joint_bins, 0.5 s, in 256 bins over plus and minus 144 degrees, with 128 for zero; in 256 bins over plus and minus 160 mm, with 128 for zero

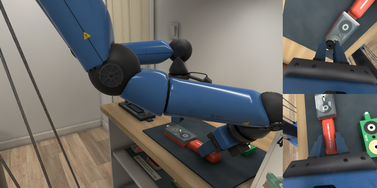R joints 22 20 60 37 -102 61, 493 -245 31, -9 67 -74, 99 12 0, 33. L joints -37 25 69 0 -94 156, 489 -89 67, 1 0 -100, -87 -50 0, 23. Torso joints 810. Base. Camera 123 -668 364, 36 88 -30, 92 -38 -2

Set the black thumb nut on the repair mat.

128 128 128 128 128 128 0 135 126 127 128 132 103 0 128 128 128 128
